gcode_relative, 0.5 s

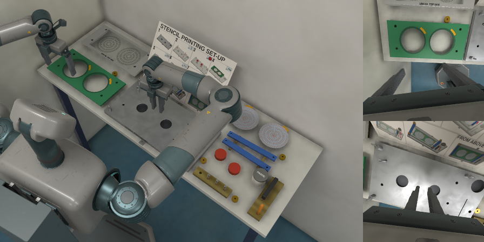R 570 -28 87, 1 1 -100, -4 -100 -1, 28. L 520 439 158, 0 0 -100, 0 -100 0, 128. Base. Camera -204 -545 1339, 50 26 -83, 46 -89 0

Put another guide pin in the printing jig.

T1 G91 G1 X-60.9 Y-117.9 Z-0.1 A0.0 B0.0 C-1.1 S27.6
